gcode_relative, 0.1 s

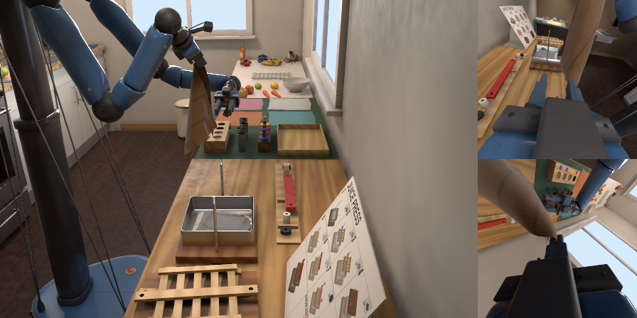R 497 -61 452, 30 71 -64, -45 70 56, 2. L 553 84 239, -12 -97 -21, -99 12 0, 40. Base. Camera 662 -1465 709, -3 92 -40, 100 2 -3

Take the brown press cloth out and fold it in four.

T1 G91 G1 X-0.7 Y-0.2 Z-0.3 A0.0 B0.0 C1.2 S0.0
T2 G91 G1 X-0.4 Y-2.5 Z0.2 A0.0 B0.1 C-0.2 S36.6
